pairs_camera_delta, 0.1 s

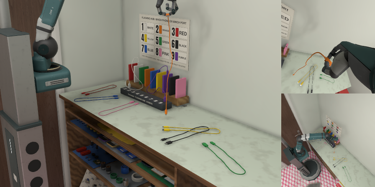R 130 -369 1662, 4 95 32, 100 -7 7, 5, tips 18 33 106, 18 60 108, 6 45 63. Base. Camera 732, -1 -95 -32

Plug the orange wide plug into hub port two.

position x=+0 y=+0 z=+0 rotation rx=-0.1 ry=+0.0 rz=+0.0 grip=-5 thumb thumb_x=+1 thumb_y=+4 thumb_z=-2 index index_x=+1 index_y=-4 index_z=-2 middle middle_x=+0 middle_y=+0 middle_z=+0 | base forward=+0 left=+0 turn_left=+0.0
